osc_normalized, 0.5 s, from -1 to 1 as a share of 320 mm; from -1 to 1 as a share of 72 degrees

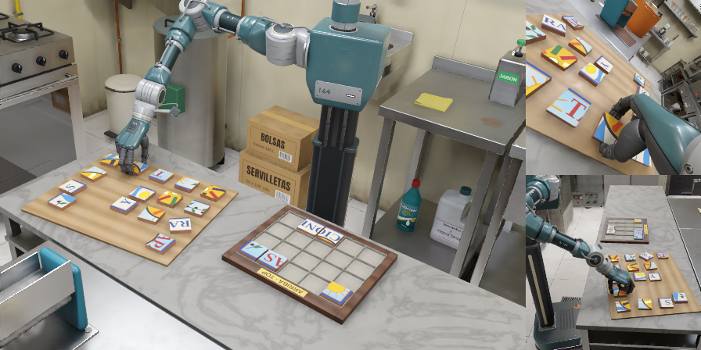R 318 -519 24, 0 1 -100, 99 -13 0, 51, tips 15 12 125, 24 78 126, 7 78 126, -10 40 66, -21 40 59. Base. Camera 1572 273 897, -82 -26 -52, -34 94 6

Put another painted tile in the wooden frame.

[0.004, 0.026, 0.066, 0.001, 0.000, 0.028, 0.28, 0.003, 0.056, -0.006, -0.001, -0.017, -0.003, -0.003, -0.016, -0.006, 0.000, 0.002, -0.015, 0.002, 0.000, -0.012, 0.000, 0.000, 0.000]
